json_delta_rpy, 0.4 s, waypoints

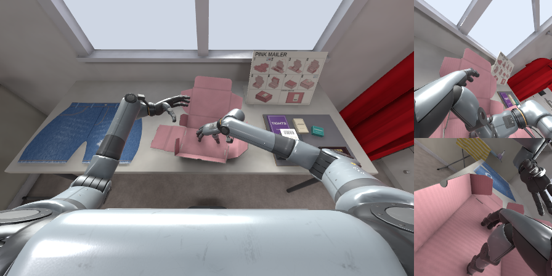R 506 -9 17, 3 1 -100, 20 98 2, 88, tips 17 -5 124, 28 97 125, 6 101 124, -17 100 121. L 581 113 171, -32 -92 -21, -94 29 16, 96, tips 17 37 107, 32 -130 107, 6 -131 107, -20 -130 104. Base. Camera 114 1 668, 53 0 -85, 0 -100 0

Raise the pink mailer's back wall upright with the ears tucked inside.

{"right": {"position": {"x": -1.6, "y": -4.2, "z": -16.4}, "rotation": {"roll": -0.1, "pitch": 0.7, "yaw": 0.1}, "grip": 0.76, "thumb": {"thumb_x": 0.0, "thumb_y": 6.4, "thumb_z": 0.6}, "index": {"index_x": 0.0, "index_y": -2.0, "index_z": 1.0}, "middle": {"middle_x": 0.0, "middle_y": 0.3, "middle_z": 0.9}, "ring": {"ring_x": -0.3, "ring_y": -0.1, "ring_z": 0.1}}, "left": {"position": {"x": 0.4, "y": -9.2, "z": -42.6}, "rotation": {"roll": -0.7, "pitch": 0.3, "yaw": 0.9}, "thumb": {"thumb_x": 0.1, "thumb_y": 0.3, "thumb_z": -0.2}, "index": {"index_x": 0.5, "index_y": 0.0, "index_z": 0.0}, "middle": {"middle_x": 0.0, "middle_y": -0.1, "middle_z": -0.3}, "ring": {"ring_x": -0.1, "ring_y": 0.0, "ring_z": -0.1}}, "base": {"forward": 0.1, "left": 0.0, "turn_left": 0.0}}
